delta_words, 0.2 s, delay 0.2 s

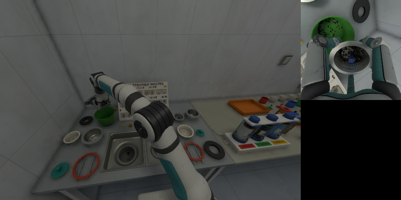R -359 438 593, -33 88 34, -9 -39 92, 83, tips 0 -50 146, 42 -14 146, 29 39 146, -29 40 146, -43 -14 146. Base. Camera 1468, 0 57 82, 100 0 0

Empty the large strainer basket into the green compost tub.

R left 9 down 31 away 2 tipaway 5 tipleft 5 close 15t500503499i492503498m495494499r504493499l509503498 B500500500
